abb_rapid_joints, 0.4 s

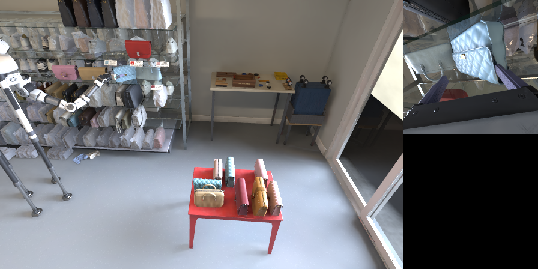R joints 49 57 -40 81 73 -47 -27, 983 -157 1123, 91 40 -14, -40 92 0, 110. Torso joints 671. Base. Camera 13 -2250 1969, 58 56 -59, 70 -72 1
MoveAbsJ [48.9,57.1,-39.8,80.7,72.9,-46.8,-27.5], vmax, fine, tool0;
g_MoveTo 110.0;
Set_torso [671.2];
Set_base [0.0,0.0,0.0];

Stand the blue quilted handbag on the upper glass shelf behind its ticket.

MoveAbsJ [51.6,53.9,-42.6,89.7,58.2,-45.3,-12.8], vmax, fine, tool0;
